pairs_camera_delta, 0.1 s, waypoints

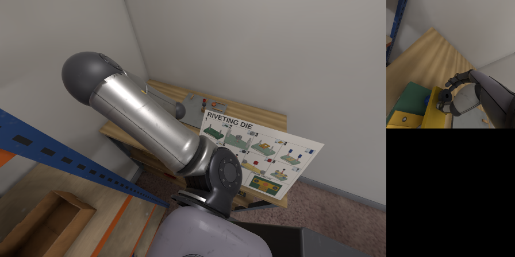R -142 -15 678, 0 57 82, -72 -57 39, 34, tips 13 13 104, 20 60 105, 5 60 106, -8 35 48. Base. Head -67 55. Camera 649, 0 -57 -82

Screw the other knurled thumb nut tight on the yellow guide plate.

position x=-8 y=-5 z=+4 rotation rx=-0.1 ry=-3.4 rz=-4.9 grip=+16 thumb thumb_x=+0 thumb_y=-8 thumb_z=+0 index index_x=+0 index_y=+9 index_z=+0 middle middle_x=+0 middle_y=+9 middle_z=+0 ring ring_x=+0 ring_y=-1 ring_z=+4 | base forward=+0 left=+0 turn_left=+0.0 | head pan=+0.7 tilt=-0.2
